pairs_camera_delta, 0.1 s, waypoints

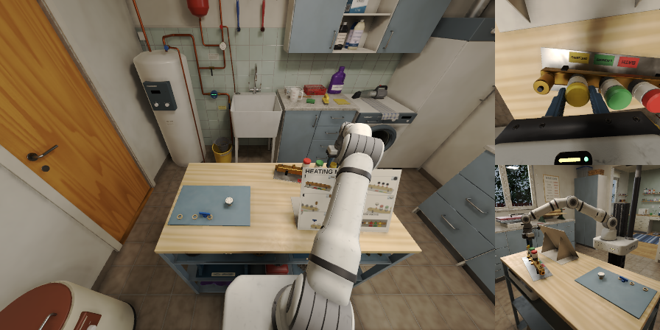R 480 1 930, 0 73 68, -100 -4 5, 41. Base. Head 0 42. Camera 752, 0 -74 -67

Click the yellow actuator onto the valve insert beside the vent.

position x=+0 y=-2 z=-3 rotation rx=-0.4 ry=-0.4 rz=+0.1 grip=-10 | base forward=+1 left=+0 turn_left=+0.0 | head pan=-0.3 tilt=+0.0
